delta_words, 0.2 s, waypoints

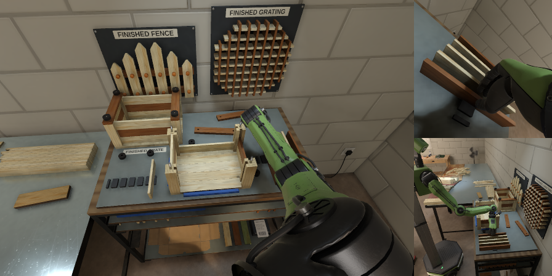R 272 662 538, 2 99 -14, 100 -1 9, 13, tips 15 33 124, 23 61 126, 6 61 125, -10 40 66. Base. Head -35 47. Camera 1575, 0 73 68, 100 0 0

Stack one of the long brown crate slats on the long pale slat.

R left 1 down 8 tipaway 0 open 1t500500500i500500500r500500500 B500500500
